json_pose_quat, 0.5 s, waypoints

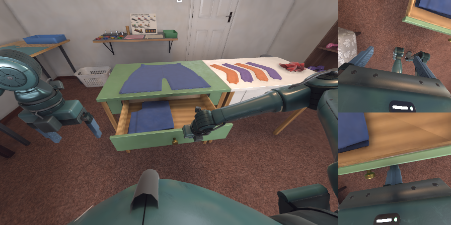R 429 -173 75, 36 0 -93, 1 -100 0, 0. L 358 240 262, 1 0 -100, 0 -100 0, 110. Base. Head -9 43. Camera 110 -12 556, 72 -11 -68, -15 -99 0
{"right": {"position": [0.429, -0.173, 0.075], "rotation": [0.001, -0.983, -0.004, -0.183], "gripper": 0.000}, "left": {"position": [0.358, 0.240, 0.262], "rotation": [0.002, -1.000, 0.000, -0.004], "gripper": 0.110}, "base": [0.000, 0.000, 0.000], "head": [-0.149, 0.752]}

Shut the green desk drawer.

{"right": {"position": [0.634, -0.175, 0.070], "rotation": [0.000, -0.951, -0.006, -0.308]}, "left": {"position": [0.359, 0.240, 0.262]}, "base": [0.000, 0.000, -0.001]}
